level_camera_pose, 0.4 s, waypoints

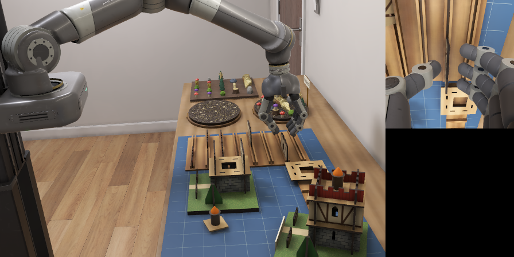R 242 523 1264, 7 100 0, 100 -7 -3, 25, tips 0 -25 176, 30 23 178, 0 23 178, -30 24 178. Base. Camera 624, -3 37 93, 100 8 0
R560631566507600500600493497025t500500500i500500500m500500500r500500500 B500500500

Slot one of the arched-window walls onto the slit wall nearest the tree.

R560637566507600500600493497011t500508500i500491500m500492500r500493500
